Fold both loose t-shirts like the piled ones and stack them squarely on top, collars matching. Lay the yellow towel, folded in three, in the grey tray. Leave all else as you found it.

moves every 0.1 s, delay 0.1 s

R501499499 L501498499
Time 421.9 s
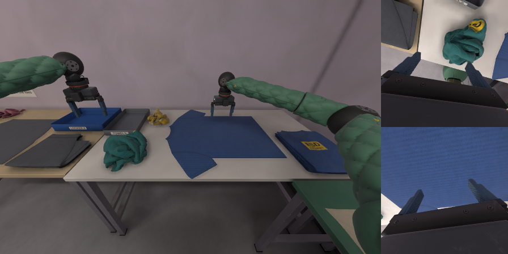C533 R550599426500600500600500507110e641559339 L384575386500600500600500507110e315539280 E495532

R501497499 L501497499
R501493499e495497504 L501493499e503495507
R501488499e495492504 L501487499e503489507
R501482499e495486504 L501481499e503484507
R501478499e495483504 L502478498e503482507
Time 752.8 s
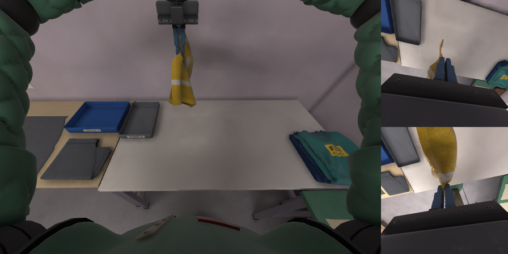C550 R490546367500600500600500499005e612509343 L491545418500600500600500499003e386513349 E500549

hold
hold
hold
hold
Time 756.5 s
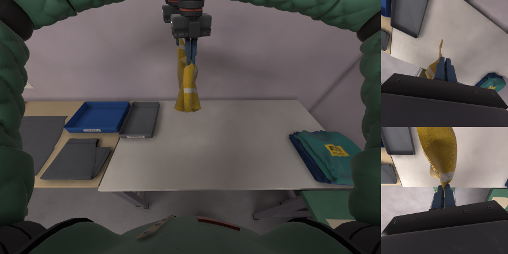C550 R501555365499600500596501529005e625519340 L486555414500600500596500529003e379516347 E500549

R520517500500482500500 L493517488500483500500
R520518502500482499500 L493517487500483500500
R519518502500482499500 L494517486500483500500e494507499
R519518502500483500500 L494517486500483500500e493506498
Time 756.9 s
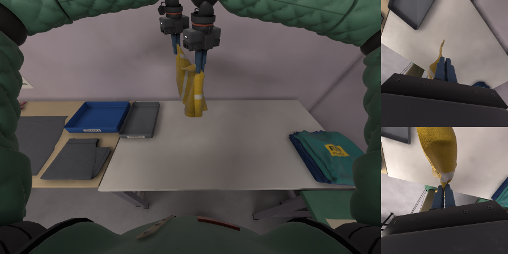C550 R510563366500600500586500551005e632527337 L483563410500600500586500552003e374518345 E500549

R518517503500483500500 L495517485500483500500e494507499
R518517504500483500500 L496517483500483500500e495509500
R517517504500483500500 L496517483500484500500e495510500
R516517505500483500500 L496517483500484500500e496509500
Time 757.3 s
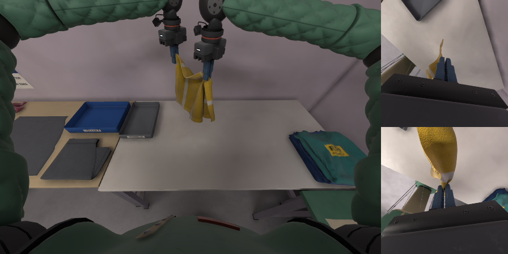C550 R518572368499600500569501573005e639534334 L481571403500600500568500573003e369520343 E500549

R515517506501482500500 L497517483499483500500e496508500
R515516507501483500500 L498516482500483500500
R513515507500484500500 L499515482500485499500
R508509504500490499500 L499510488500490500500
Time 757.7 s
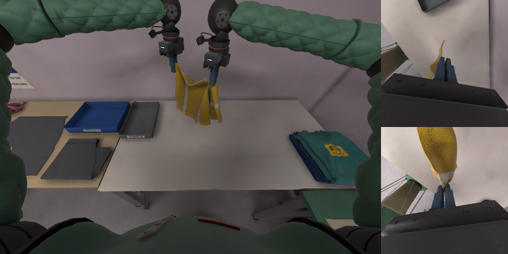C550 R524578371499600500552500585005e643540331 L480578397499600500552500586003e366522341 E500549

R503503501 L499503495
hold
R499498498500499500500
R499498498
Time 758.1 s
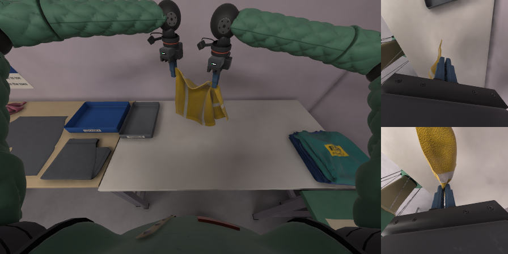C550 R526580372500600500547500588005e644540331 L480580395499600500546501589003e365522341 E500549

hold
hold
hold
R499499499 L499499499
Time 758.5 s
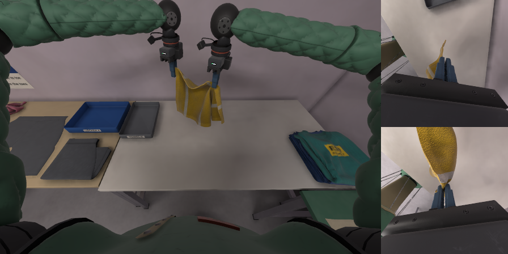C550 R525580372500600500546500589005e644540331 L480580395499600500546501589003e365522342 E500549

R499499500
L499499500
hold
hold
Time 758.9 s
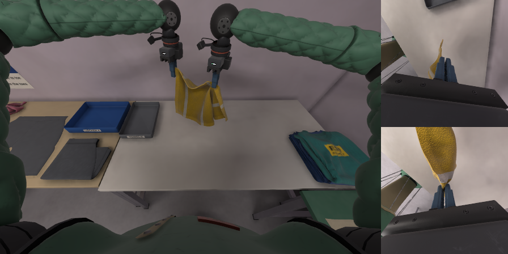C550 R525580372500600500546500589005e644541331 L480580396499600500546501589003e365522342 E500549

hold
hold
hold
hold
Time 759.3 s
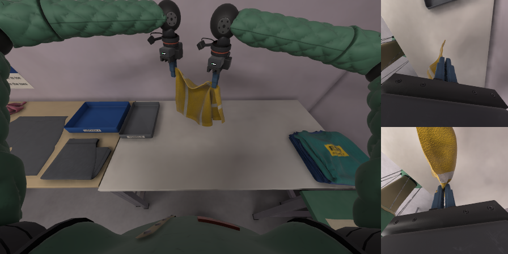C550 R525580372500600500546500589005e644541331 L480580396499600500546501589003e365522342 E500549

hold
hold
hold
hold
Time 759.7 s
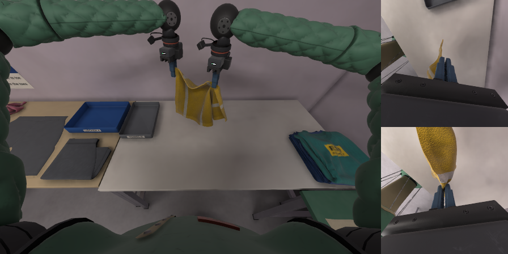C550 R525580372500600500546500589005e644541331 L480580396499600500546501589003e365522342 E500549

hold
hold
hold
hold
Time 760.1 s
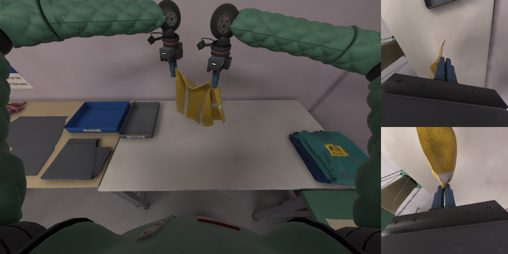C550 R525580372500600500546500589005e644541331 L480580396499600500546501589003e365522342 E500549

hold
hold
hold
hold
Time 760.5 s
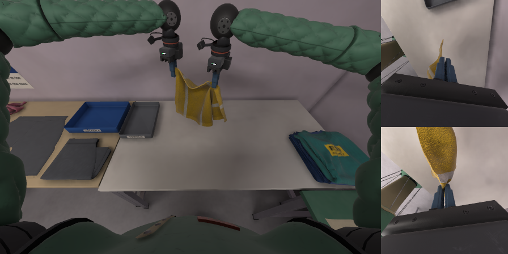C550 R525580372500600500546500589005e644541331 L480580396499600500546501589003e365522342 E500549

hold
hold
hold
hold
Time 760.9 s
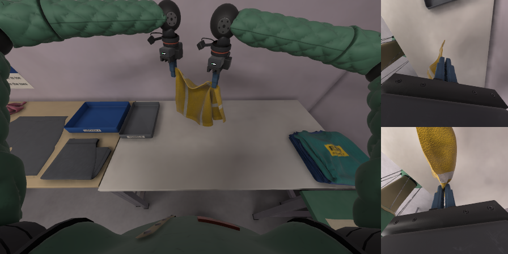C550 R525580372500600500546500589005e644541331 L480580396499600500546501589003e365522342 E500549

hold
hold
hold
hold
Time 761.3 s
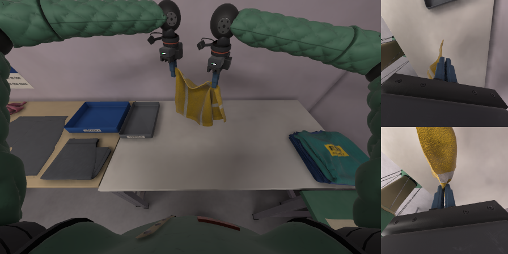C550 R525580372500600500546500589005e644541331 L480580396499600500546501589003e365522342 E500549

hold
hold
hold
hold
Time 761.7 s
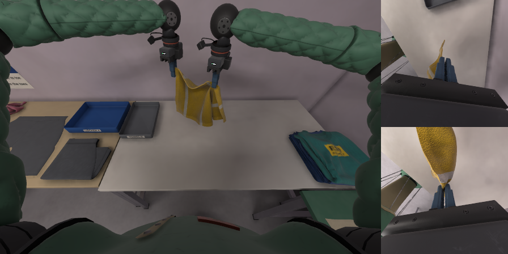C550 R525580372500600500546500589005e644541331 L480580396499600500546501589003e365522342 E500549

hold
hold
hold
hold
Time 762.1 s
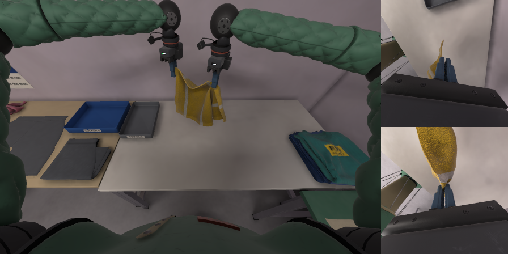C550 R525580372500600500546500589005e644541331 L480580396499600500546501589003e365522342 E500549

hold
hold
hold
hold
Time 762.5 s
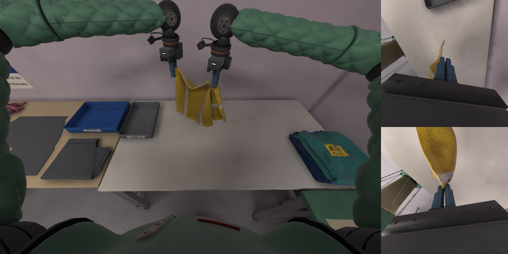C550 R525580372500600500546500589005e644541331 L480580396499600500546501589003e365522342 E500549

hold
hold
hold
hold
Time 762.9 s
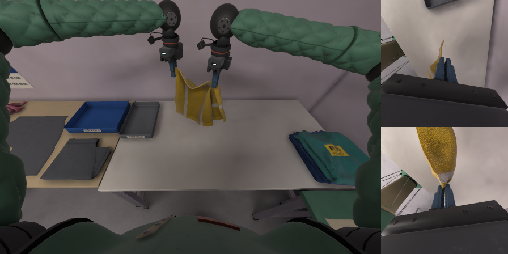C550 R525580372500600500546500589005e644541331 L480580396499600500546501589003e365522342 E500549

hold
hold
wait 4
R513503507500500500500 L512503509
R526508515 L524508519500501499500
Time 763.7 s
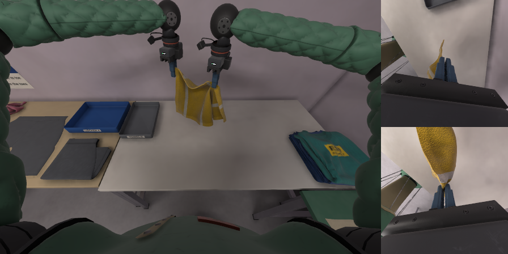C550 R527581373500600500546500589005e645541331 L481581397500600500546500589003e368522343 E500549

R536511520500501501500 L532512525e537509524
R536511520 L532511525501501500500
R535510520501501500500e516508486 L531510524501501500500
R533510519501501499500 L530510524501502500500
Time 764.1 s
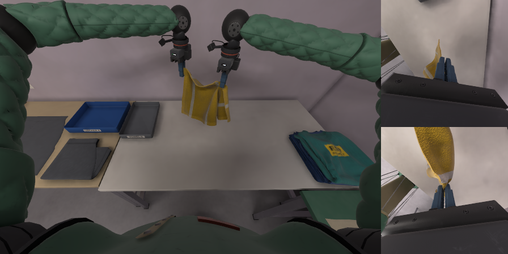C550 R541586381499600500548501588005e652545323 L494586407500600500548500588003e380524350 E500549

R532509518 L528510524
R531510519500501500500 L528510524501501499500e541511519
R532510519500502500500 L528510524501501499500
R532510520 L528511525
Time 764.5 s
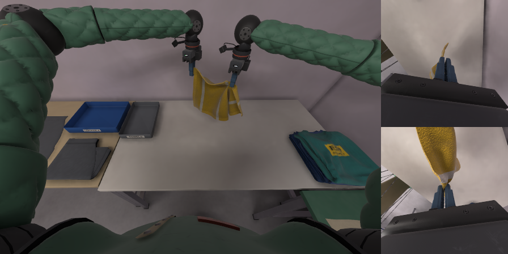C550 R554590389499600500550500587005e659548317 L505590417500600500549500587003e395527357 E500549

R525514520 L521514524500501500500
R518517521 L514517524
R513518521e495508506 L509519523
R512519521 L509520523
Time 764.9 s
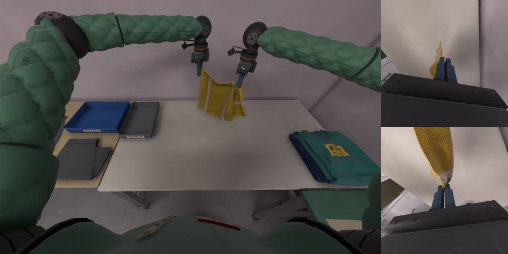C550 R564597397499600500550501586005e659551315 L513597427500600499551500586003e405533361 E500549

R512519521 L510518522
R514520521 L511519523e535518509
R515519521 L511520523
R513519518 L510519520
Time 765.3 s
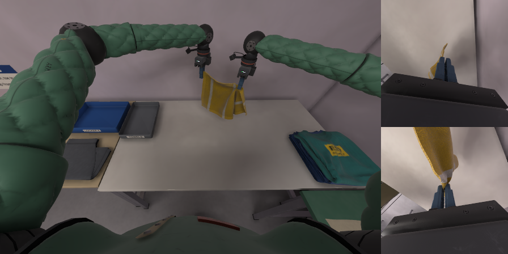C550 R571607408499600500551500586005e659554316 L519607438500600499551500586003e416538363 E500549

R504522505 L501523506
R495525491e497513503 L493526492
R489527482e498511502 L487527485
R489527480 L487527482e494516500
